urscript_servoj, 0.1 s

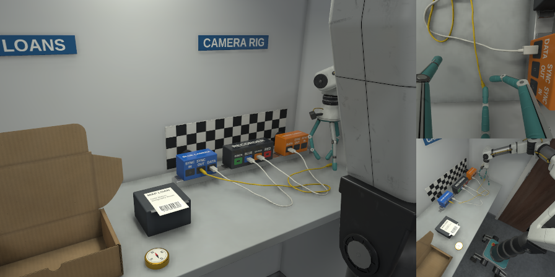R joints 84 57 -112 76 94 -64 48, 579 -500 41, -2 1 -100, 88 -48 -3, 88, tips 0 -117 191, 15 9 200, -15 8 200. Torso joints 468. Base. Camera -184 349 481, 85 -41 -33, -43 -90 1
servoj([1.4587, 0.9963, -1.9500, 1.3327, 1.6385, -1.1105, 0.8309])
rq_move(126)
set_thumb([0.000, -0.117, 0.191])
set_index([0.015, 0.009, 0.200])
set_middle([-0.015, 0.008, 0.200])
set_torso([0.468])
set_base([0.000, 0.000, 0.0000])

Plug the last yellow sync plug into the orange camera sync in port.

servoj([1.4574, 1.0187, -1.9501, 1.3608, 1.6126, -1.0940, 1.0727])
